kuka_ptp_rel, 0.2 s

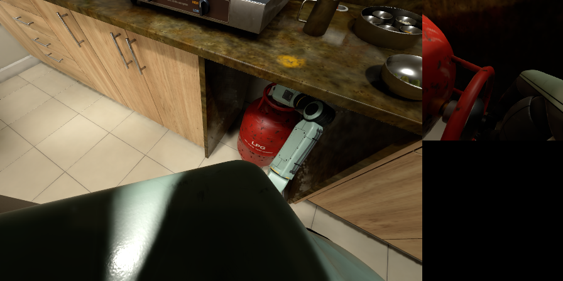R joints -40 27 104 44 -73 -109, 519 555 619, 65 65 -40, -71 71 0, 0, tips 20 43 148, 22 67 150, 8 54 76, -14 52 68. Torso joints 163. Base. Head 76 58. Camera 46 67 1129, 13 51 -85, 97 -24 0

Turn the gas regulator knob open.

PTP_REL {A1 2.53, A2 2.82, A3 -4.97, A4 8.16, A5 -4.99, A6 -6.93}
